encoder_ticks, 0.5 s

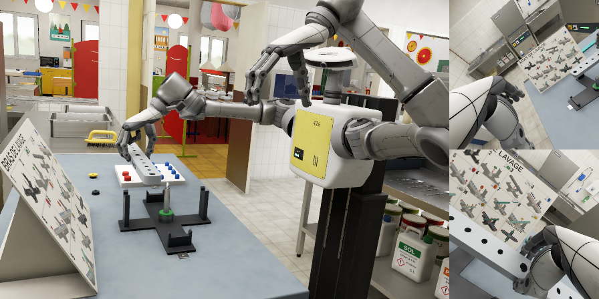R joints 85 32 -63 94 54 -90 74, 733 1 161, 0 0 -100, 100 1 0, 38, tips 14 22 134, 26 76 136, 8 76 135, -11 47 60. L joints 66 88 -14 111 91 -103 40, 538 435 387, 0 0 -100, -100 0 0, 104, tips 9 10 133, 25 -112 135, 7 -113 135, -11 -113 131. Torso joints 645. Base. Camera 903 1044 440, -38 -90 -23, -92 37 9
3014,2416,1336,3115,2663,1025,2893,38,14,22,134,26,76,136,8,76,135,-11,47,60,2797,3048,1894,3312,3086,871,2504,104,9,10,133,25,-112,135,7,-113,135,-11,-113,131,645,0,0,2048

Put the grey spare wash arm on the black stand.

3013,2418,1337,3112,2664,1029,2889,23,17,60,121,23,57,130,6,58,129,-11,46,60,2805,3040,1887,3311,3081,866,2509,104,9,10,133,25,-112,135,7,-113,135,-11,-113,131,645,-50,110,2048
